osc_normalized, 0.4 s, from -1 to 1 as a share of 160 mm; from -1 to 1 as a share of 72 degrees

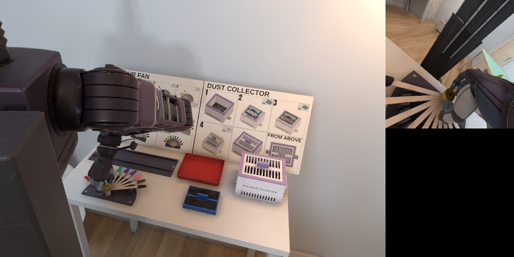R 326 -57 36, 0 0 -100, -95 32 0, 17, tips 14 18 91, 14 60 91, 6 36 62, -8 34 55, -18 33 49. Base. Camera -359 -264 722, 83 -8 -55, -7 -100 5

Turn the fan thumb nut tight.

[-0.001, -0.004, 0.000, 0.001, 0.002, 0.016, 0.58, 0.000, 0.000, 0.000, 0.000, 0.000, 0.000, 0.000, 0.000, 0.000, 0.000, 0.000, 0.000, 0.000, 0.000, 0.000, 0.000, 0.000, 0.000]
